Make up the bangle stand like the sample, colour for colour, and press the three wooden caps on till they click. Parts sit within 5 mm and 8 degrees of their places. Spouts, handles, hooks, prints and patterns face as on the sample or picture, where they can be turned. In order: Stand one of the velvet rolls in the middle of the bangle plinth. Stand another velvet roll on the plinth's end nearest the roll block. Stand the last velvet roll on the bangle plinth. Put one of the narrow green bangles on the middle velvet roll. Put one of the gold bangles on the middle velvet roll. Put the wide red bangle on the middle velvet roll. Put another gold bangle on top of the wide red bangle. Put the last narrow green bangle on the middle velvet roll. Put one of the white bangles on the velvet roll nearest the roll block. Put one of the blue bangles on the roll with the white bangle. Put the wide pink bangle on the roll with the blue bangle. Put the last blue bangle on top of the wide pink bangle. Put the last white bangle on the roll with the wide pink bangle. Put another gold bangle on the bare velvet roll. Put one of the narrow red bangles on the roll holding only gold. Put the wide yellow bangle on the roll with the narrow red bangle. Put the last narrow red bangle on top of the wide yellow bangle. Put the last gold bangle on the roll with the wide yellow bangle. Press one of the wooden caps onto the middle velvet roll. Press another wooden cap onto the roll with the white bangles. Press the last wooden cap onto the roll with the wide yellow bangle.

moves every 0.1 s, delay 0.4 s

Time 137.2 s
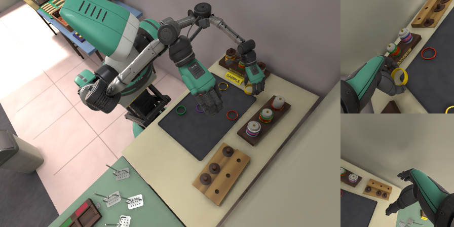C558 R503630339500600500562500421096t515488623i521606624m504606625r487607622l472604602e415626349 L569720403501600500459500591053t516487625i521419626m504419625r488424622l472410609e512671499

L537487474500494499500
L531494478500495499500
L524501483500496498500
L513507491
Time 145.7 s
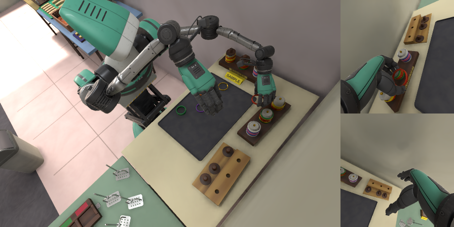C558 R503630339500600500562500421096t515488623i521606624m504606625r487607622l472604602e415626348 L569712384500600500492500600053t515489625i521421625m503421625r488427622l472425610e517671473

L532503501500484499500
L527507501500487499500
L516509501500492499500
L506509500
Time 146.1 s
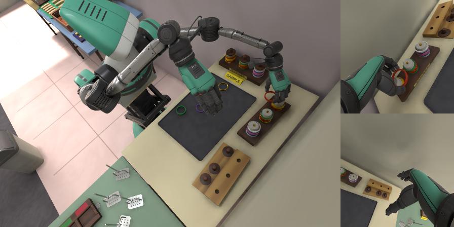C558 R503630339500600500562500421096t515488623i521606624m504606625r487607622l472604602e415626348 L584710386500600500465500594053t515489625i521421625m503421625r488427622l472425610e517669466

L501506500
hold
Lt501495500i499503500m501502500
hold
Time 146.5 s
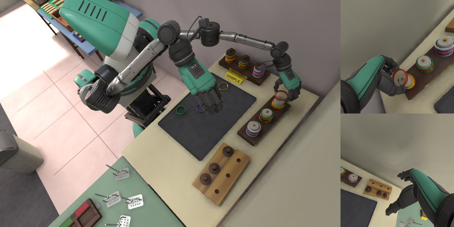C558 R503630339500600500562500421096t515488623i521606624m504606625r487607622l472604602e415626348 L593713386500600500451500587053t515489625i521421625m503421625r488427622l472425610e516670459

L499501500
L499507500
L500514500501500499500
L500522499e500505498
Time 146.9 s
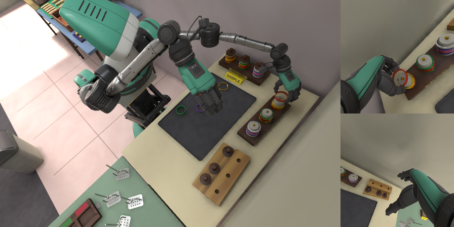C558 R503630339500600500562500421096t515488623i521606624m504606625r487607622l472604602e415626348 L593714386501600500451501587053t515489625i521421625m504421625r488427622l472425610e516670459

L500525499e499507498
L500520500e500508499
L500514501
L500507501
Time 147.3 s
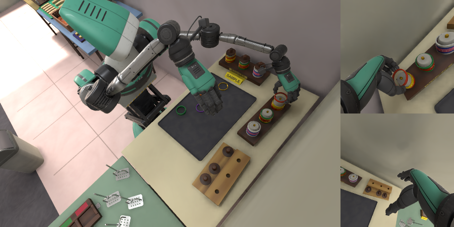C558 R503630339500600500562500421096t515488623i521606624m504606625r487607622l472604602e415626348 L593719386501600500451500587053t515489625i521421625m504421625r488427622l472425610e516672459

hold
hold
hold
Lt500496500i500502500
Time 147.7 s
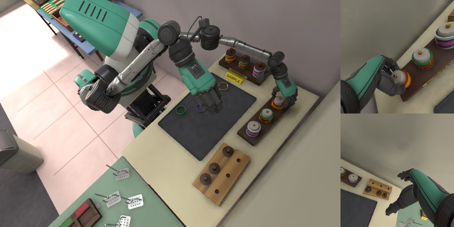C558 R503630339500600500562500421096t515488623i521606624m504606625r487607622l472604602e415626349 L593727386501600501451500587053t515489625i521421625m504421625r488427622l472425610e516674458

L500499500t500499500i500501500m500501500
Lt500501500i500499500m500499500r500499500l500499500
Lt500501500i500499500m500498500r500498500l500498500
Lt500502500i500498500m500497500r500497500l500497500
L499498500t500503500i500497500m500497500r500497500l500497500
L499489500t500506500i500493500m500493500r500493500l500493500
L499479501i500493500m500493500r500487500l500487499
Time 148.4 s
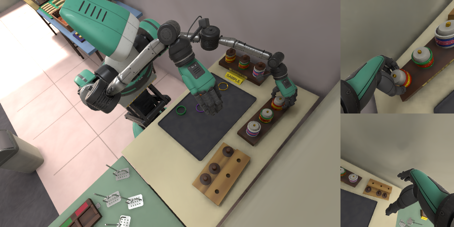C558 R503630339500600500562500421096t515488623i521606624m504606625r487607622l472604602e415626349 L593726386502600501451500587056t515490625i521420625m504420625r488426622l472425610e516674458

L493468506t500503500r500488500l500488499
L483464512
L472475522m500499500
L462491529500500501500t500499500e499494562
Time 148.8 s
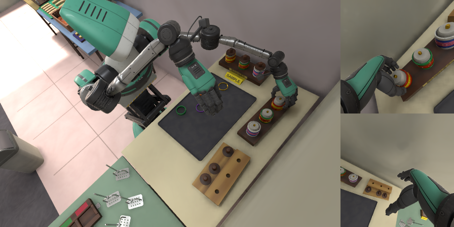C558 R503630339500600500562500421096t515488623i521606624m504606625r487607622l472604602e415626349 L593721386502600501451500587068t515496625i521412626m504413625r488415622l472413609e516673460

L457505534e493498564
L456511534e489500558
L456515534
L456516533
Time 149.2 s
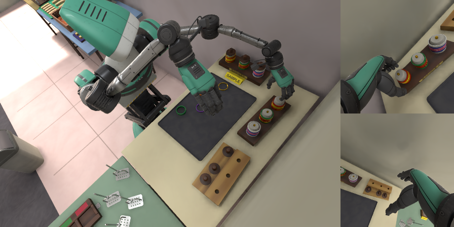C558 R503630339500600500562500421096t515488623i521606624m504606625r487607622l472604602e415626349 L583712394503600501451501587070t515496625i521412625m504411625r488411622l472409609e517669480

L456516533
L456516533
L457516533
L457517533
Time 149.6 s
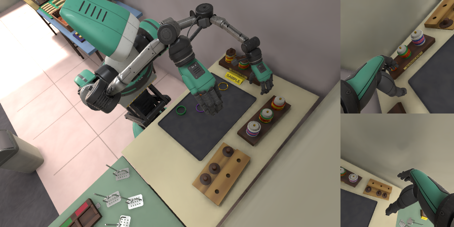C558 R503630339500600500562500421096t515488623i521606624m504606625r487607622l472604602e416626349 L565718407503600500451501587069t515495625i521412625m504411625r488411622l472409609e510669503

L458518532
L461520530
L468521525
L477520518
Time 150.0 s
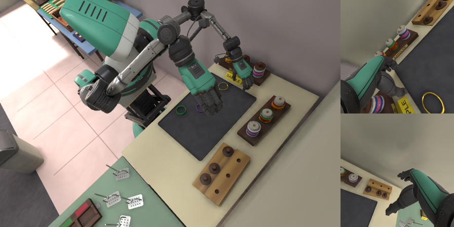C558 R503630339500600500562500421096t515488623i521606624m504606625r487607622l472604602e416626349 L546724421502600500451501587069t515495625i521412625m504411625r488411622l472409609e499669520

L487517510
L495513504
L499507501
hold
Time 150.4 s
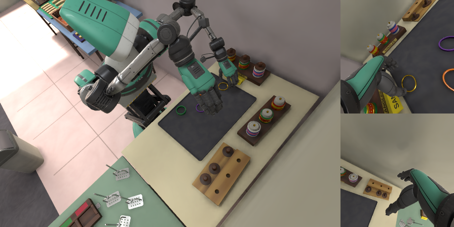C558 R503630339500600500562500421096t515488623i521606624m504606625r487607622l472604602e415626349 L533733431502600500451501587069t515495625i521412625m504411625r488411622l472409609e489667530

hold
L501508500498500500500t500499500i500502500m500502500r500502500l500502501
L501516501t500496500i500505500m500505500r500505500l500505501
L500517501498500500500
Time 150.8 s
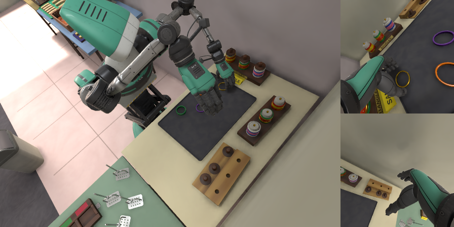C558 R503630339500600500562500421096t515488623i521606624m504606625r487607622l472604602e415626349 L531736432501600500451501587069t515495625i521412625m504411625r488411622l472409609e488667530

L500513501t500496500i500505500m500505500r500505500l500504500
L500507500t500496500i500505500m500505500r500505500l500504500
L500505501i500505500m500505500r500505500
Lt500496500i500505500m500505500r500505500l500504500
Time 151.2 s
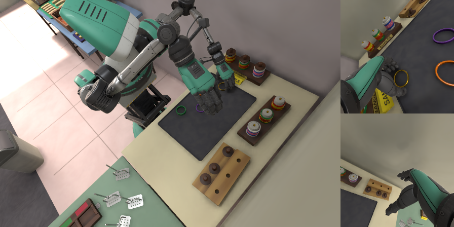C558 R503630339500600500562500421096t515488623i521606624m504606625r487607622l472604602e415626349 L531741432501600498451503587062t515493625i521416625m504415625r488415622l472414610e489667530

L501505500500500500500t500495500i500505500m500505500r500505500l500503500
L500505500501500500500i500505500m500505500r500505500l500503500
L500504500501500501500i500505500m500505500r500505500l500503500
L500499501t500499500i500501500m500505500r500505500l500503500
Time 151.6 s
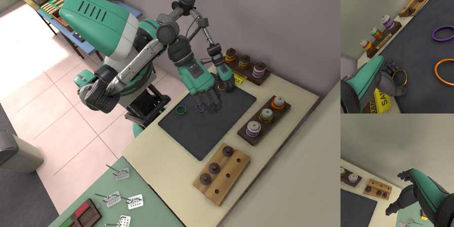C558 R502630339500600500562500421096t515488623i521606624m504606625r487607622l472604602e415626349 L531742432501600498451502587056t515492624i521421625m504421625r488420622l472418610e489667529

L501493501500500500500t500497500i500501500m500501500r500504500l500506500
L507483495m500499500
L514475488
L525473479
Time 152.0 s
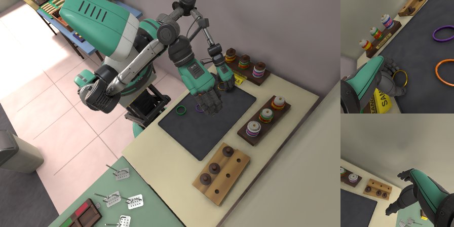C558 R503630339500600500562500421096t515488623i521606624m504606625r487607622l472604602e415627349 L532742432500600499451501587053t515492624i521424626m504424625r488427622l472422610e490667529

L535475473
L541478468
L542480467e529503465
L542480467
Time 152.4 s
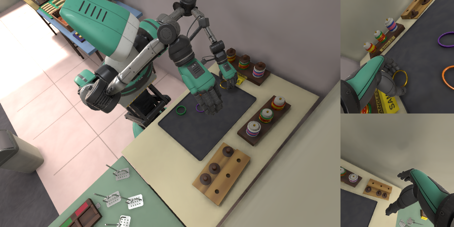C558 R502630339500600500562500421096t515488623i521606624m504606625r487607622l472604602e416626349 L538733428501600499451501587054t515492624i521423626m504423626r488429622l472427610e493668526

L542479468
L541482468
L542482468
L542482468
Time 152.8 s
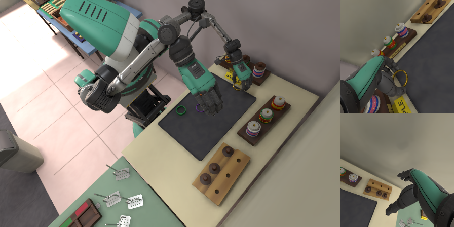C558 R503630339500600500562500421096t515488623i521606624m504606625r487607622l472604602e415626349 L555724414500600499451501587054t515492624i521423626m504422626r488429622l472427610e505670512

L542482468e513495449
L542484468e510494443
L540486469e505495439
L534495474
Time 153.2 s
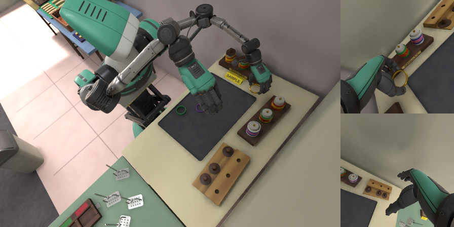C558 R503630339500600500562500421096t515488623i521606624m504606625r487607622l472604602e415626349 L573717401500600499451501587054t515492624i521423626m504422626r488429622l472427610e514670493

L527501480
L516508490
L506510497
hold
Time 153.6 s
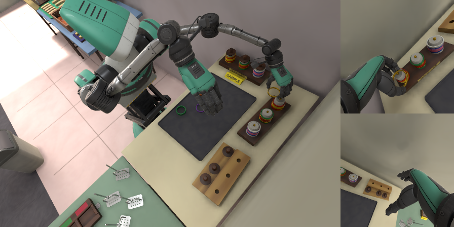C558 R503630339500600500562500421096t515488623i521606624m504606625r487607622l472604602e415626349 L589711389500600499451501587054t515492624i521423626m504422626r488429622l472427610e517668468

L500502501
L500501501
L500501500500500499500m500502499
L500500500
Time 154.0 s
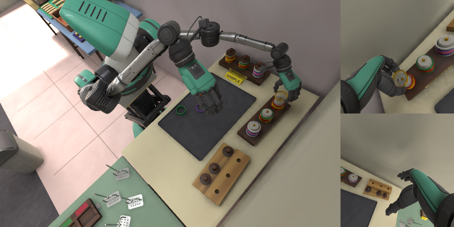C558 R503630339500600500562500421096t515488623i521606624m504606625r487607622l472604602e415626349 L593714386500600499451501587054t515492624i521423626m504422626r488429622l472427610e516669459

hold
L500501500
L500507498
L500514496501500500500
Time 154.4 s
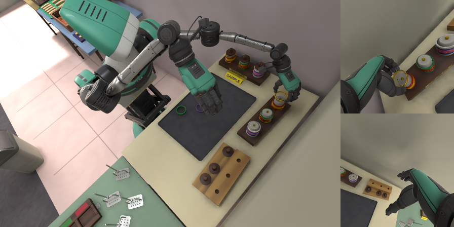C558 R503630339500600500562500421096t515488623i521606624m504606625r487607622l472604602e415626349 L593714386501600499451501587054t515492624i521423626m504423625r488429622l472427610e516669460

L500518497
L501518499
L500515500
L500510500
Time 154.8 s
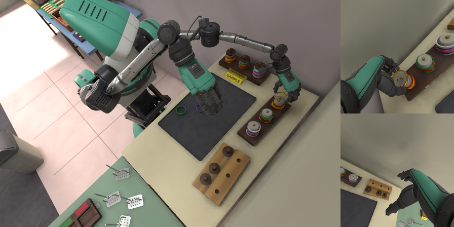C558 R503630339500600500562500421096t515488623i521606624m504606625r487607622l472604602e415626349 L593718385501600500451501587054t515492624i521423626m504423625r488429622l472427610e516670458

L500504500
hold
hold
hold
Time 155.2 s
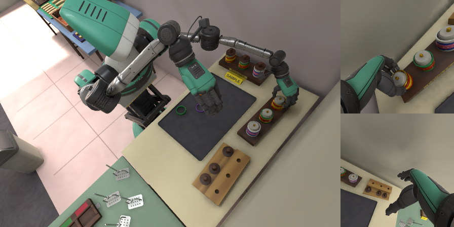C558 R503630339500600500562500421096t515488623i521606624m504606625r487607622l472604602e415626349 L594724385501600500451500587054t515492624i521423626m504423625r488429622l472427610e516673457

L500500501t500498500i500501500m500500501
L500499501t499500500i500500501m500500501
Lt500501500i500499500m500499500r500499500l500499500
Lt500502500i500498500m500498499r500498500l500498500
Lt500503500i500497499m500497499r500497500l500497500
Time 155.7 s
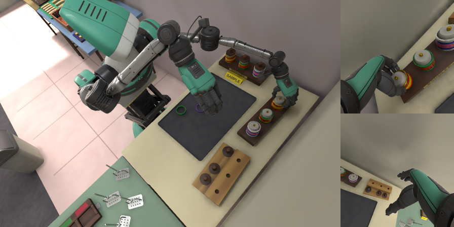C558 R503630339500600500562500421096t515488623i521606624m504606625r487607622l472604602e415626349 L594724385501600500451500587054t515492624i521423626m504423625r488429622l472427610e516673457

L499498500t500503500i500497500m500497500r500496500l500496500
L499490500t500507500i500489500m500490501r500488500l500486500
L497480499500501500500t500504500i500490500m500491500r500486500l501487500
L485471495500503500500t500501500r500487500l501491499
L470467492500505500500t500497500m500497500l501496499e505484529
